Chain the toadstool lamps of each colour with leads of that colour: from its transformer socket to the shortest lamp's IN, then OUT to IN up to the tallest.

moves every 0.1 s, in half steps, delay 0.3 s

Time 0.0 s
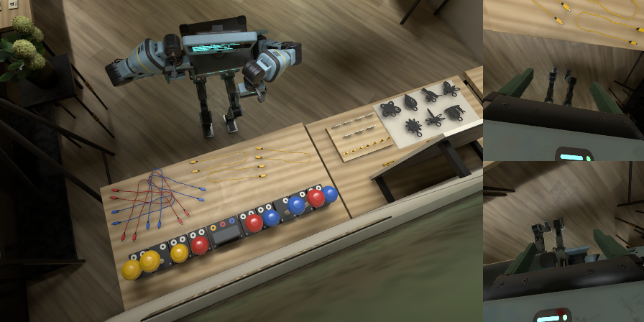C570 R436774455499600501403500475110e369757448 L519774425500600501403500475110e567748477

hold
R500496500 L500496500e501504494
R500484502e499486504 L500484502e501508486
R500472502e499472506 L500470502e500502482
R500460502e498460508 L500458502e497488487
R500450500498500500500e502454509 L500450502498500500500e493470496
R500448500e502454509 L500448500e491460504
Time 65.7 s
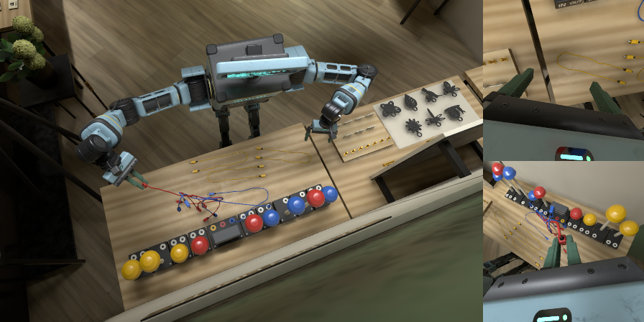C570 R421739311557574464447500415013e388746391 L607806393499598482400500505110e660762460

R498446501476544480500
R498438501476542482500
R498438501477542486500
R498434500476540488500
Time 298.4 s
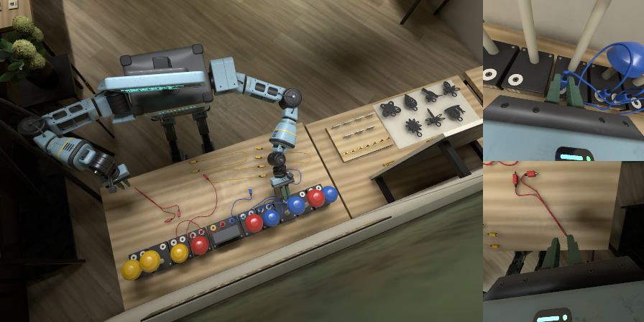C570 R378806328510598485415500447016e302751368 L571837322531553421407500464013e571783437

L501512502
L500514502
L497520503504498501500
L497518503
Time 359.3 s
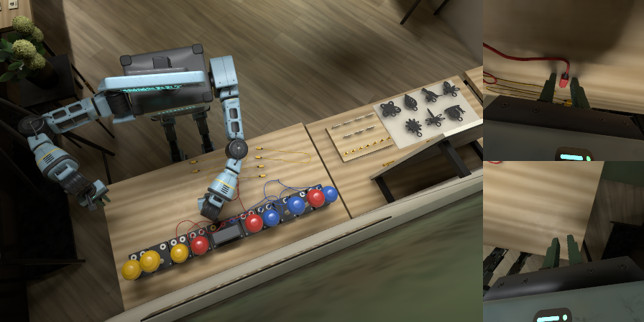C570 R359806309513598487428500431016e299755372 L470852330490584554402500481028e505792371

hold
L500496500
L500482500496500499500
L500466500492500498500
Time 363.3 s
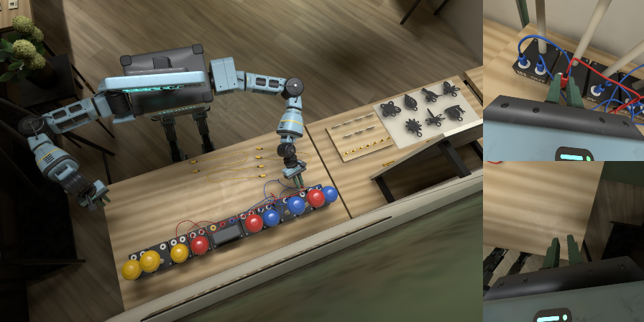C570 R359806308513598487428500431016e299755372 L590835336544556430415500447013e572778447

hold
hold
hold
hold
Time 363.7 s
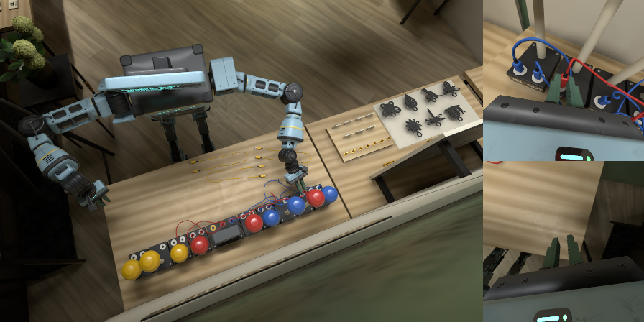C570 R359806308513598487428500431016e299755372 L593837331546554429416500446013e572780443

hold
L506498491497500497500
L512498484493500496500
L512504482
L510508486
L506512491
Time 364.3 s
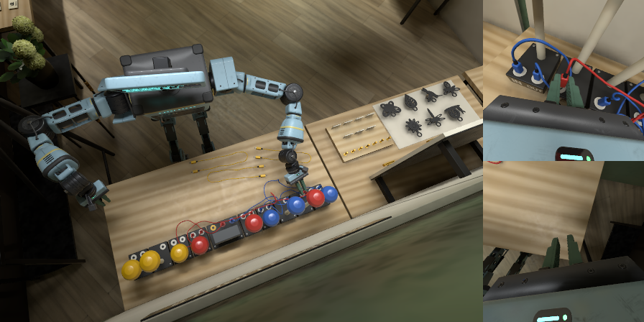C570 R359806308513598487428500431016e299755372 L594837331546553429416500446013e572780442

L503514497
L500510502
L496506507
L490502514
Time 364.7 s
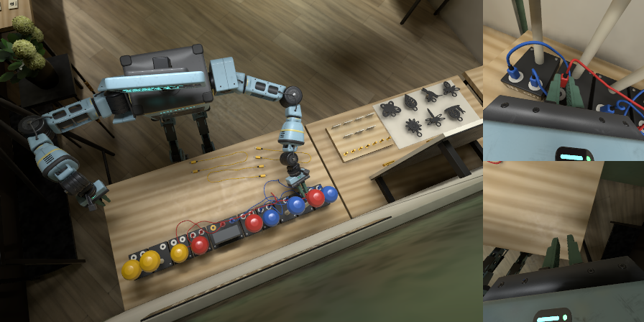C570 R359806308513598487428500431016e299755372 L596838327546551428416500446013e571782439

L486500523
L479500534
L474502539
L474502539
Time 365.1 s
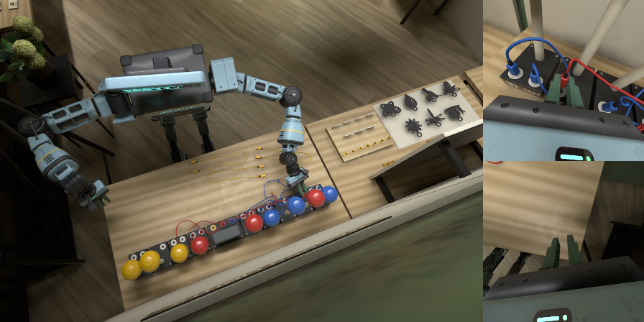C570 R359806308513598487428500431016e299755372 L595840329546551428416500446013e571782441

L477502536
L483494527
L490484514
L503476495
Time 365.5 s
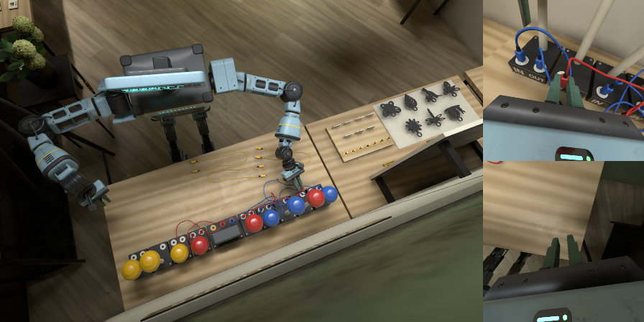C570 R359806308513598487428500431016e299755372 L590840337546551428416500446013e572781447

L513474479
L521488466
L524500461
L522506468
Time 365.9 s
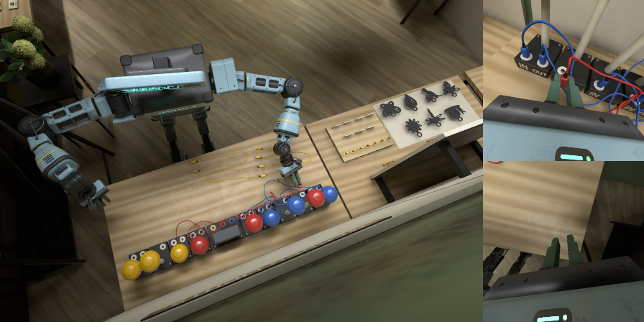C570 R359806309513598487428500431016e299755372 L588837340547551428416500446013e572779451

L515508479
L507506489
L503504495
hold
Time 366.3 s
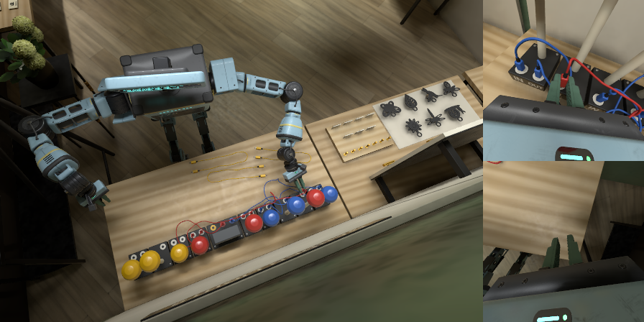C570 R359806308513598487428500431016e299755372 L593836333546551428416500446013e572781445

hold
hold
hold
hold
